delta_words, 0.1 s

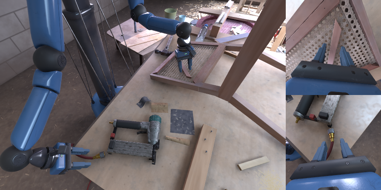R -249 601 182, 61 77 21, 33 0 -94, 44. L 233 559 677, 19 97 -14, -98 17 -12, 46. Camera 647, -2 76 65, 100 3 0

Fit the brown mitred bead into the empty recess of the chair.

R right 0 L right 1 down 6 near 1
